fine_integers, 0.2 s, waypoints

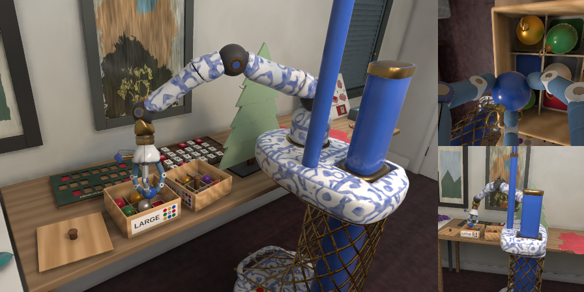R 251 559 128, -33 15 -93, 78 -52 -36, 41, tips 0 -28 146, 25 15 147, -25 15 146. Base. Camera -538 944 707, 69 -59 -43, -63 -78 6
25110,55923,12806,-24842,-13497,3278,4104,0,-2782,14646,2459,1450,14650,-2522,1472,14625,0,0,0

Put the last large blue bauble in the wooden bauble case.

25211,55892,9150,-24852,-13495,3296,2642,0,-1876,14292,1342,802,14198,-1418,826,14177,-4,8,1
